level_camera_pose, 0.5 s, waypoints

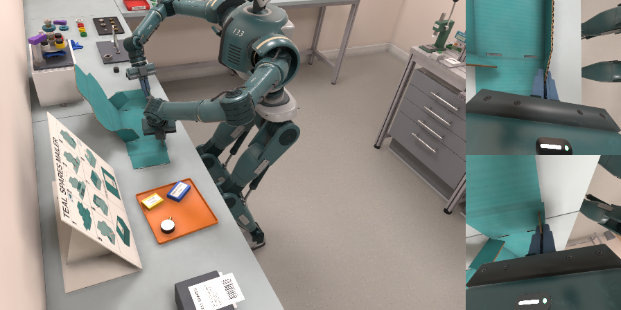R -287 875 1410, 30 86 -41, 88 -8 46, 2. L -189 876 1131, 0 87 50, 98 -9 16, 2. Base. Camera 915, 5 64 77, 100 -8 0
R428719603530586459588492546002 L453719533500587550598491516002 B500500500

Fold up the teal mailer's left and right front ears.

R426718600528592474558506581000 L447718534515593533588503452000
